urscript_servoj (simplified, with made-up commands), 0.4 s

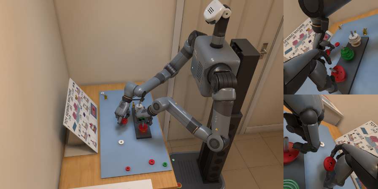R joints 23 17 -43 92 28 -59 -1, 551 15 67, 0 -1 -100, 66 76 0, 27, tips 17 17 108, 27 77 109, 6 44 66, -13 42 58. L joints -1 32 -43 126 6 -69 28, 430 74 103, -1 1 -100, -90 44 1, 22, tips 17 -20 109, 26 -72 109, 6 -43 75, -13 -40 67. Torso joints 757. Base. Camera 541 1135 1181, -7 -78 -63, -100 8 2
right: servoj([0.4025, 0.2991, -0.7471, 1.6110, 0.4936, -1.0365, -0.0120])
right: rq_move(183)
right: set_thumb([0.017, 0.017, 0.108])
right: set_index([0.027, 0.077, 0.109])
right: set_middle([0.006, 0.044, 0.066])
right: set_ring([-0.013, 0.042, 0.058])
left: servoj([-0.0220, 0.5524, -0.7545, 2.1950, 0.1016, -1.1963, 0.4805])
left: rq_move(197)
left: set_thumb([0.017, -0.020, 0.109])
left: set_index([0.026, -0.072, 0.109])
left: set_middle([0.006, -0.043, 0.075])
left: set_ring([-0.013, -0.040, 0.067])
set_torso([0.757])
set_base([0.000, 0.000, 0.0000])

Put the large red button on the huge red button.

right: servoj([0.3161, 0.3002, -0.7939, 1.8392, 0.3784, -1.1744, 0.1030])
right: rq_move(223)
right: set_thumb([0.018, 0.020, 0.107])
right: set_index([0.027, 0.074, 0.108])
left: servoj([-0.1677, 0.7125, -0.6353, 2.3143, 0.2094, -1.1096, 0.4025])
left: rq_move(210)
left: set_thumb([0.018, -0.023, 0.106])
left: set_index([0.026, -0.069, 0.107])
left: set_middle([0.006, -0.044, 0.072])
left: set_ring([-0.013, -0.040, 0.064])
set_base([0.000, 0.000, 0.0001])
